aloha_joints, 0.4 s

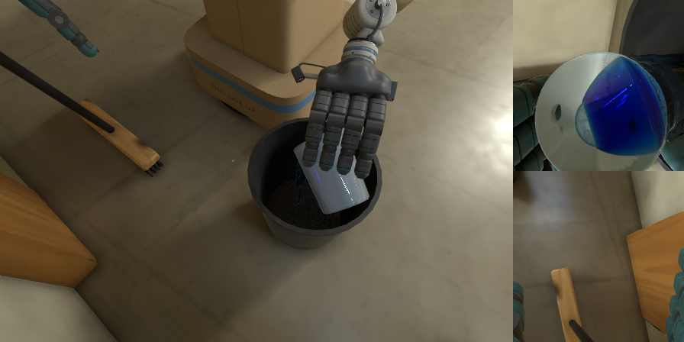R joints 53 4 105 20 -113 36, 650 -57 496, 26 31 -91, 95 -22 20, 156, tips 0 -96 181, 43 93 184, 14 93 184, -14 93 184, -43 93 184. L joints -23 32 125 -35 -35 71, 431 469 375, 82 35 -45, -44 -14 -89, 84, tips 0 59 180, 43 -51 183, 14 -51 183, -14 -51 183, -43 -51 183. Torso joints 87. Camera 706 548 833, -33 -34 -88, -63 77 -7
[-0.407, 0.553, 2.177, -0.609, -0.608, 1.238, 0.54, 0.000, 0.059, 0.180, 0.043, -0.051, 0.183, 0.014, -0.051, 0.183, -0.014, -0.051, 0.183, -0.043, -0.051, 0.183, 0.924, 0.062, 1.832, 0.343, -1.973, 0.626, 1.00, 0.000, -0.096, 0.181, 0.043, 0.093, 0.184, 0.014, 0.093, 0.184, -0.014, 0.093, 0.184, -0.043, 0.093, 0.184, 0.087]

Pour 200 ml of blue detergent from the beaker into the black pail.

[-0.410, 0.525, 2.164, -0.672, -0.579, 1.252, 0.45, 0.000, 0.037, 0.178, 0.043, -0.042, 0.183, 0.014, -0.041, 0.183, -0.014, -0.042, 0.183, -0.043, -0.042, 0.183, 0.923, 0.062, 1.832, 0.343, -1.972, 0.626, 1.00, 0.000, -0.096, 0.181, 0.043, 0.093, 0.184, 0.014, 0.093, 0.184, -0.014, 0.093, 0.184, -0.043, 0.093, 0.184, 0.087]
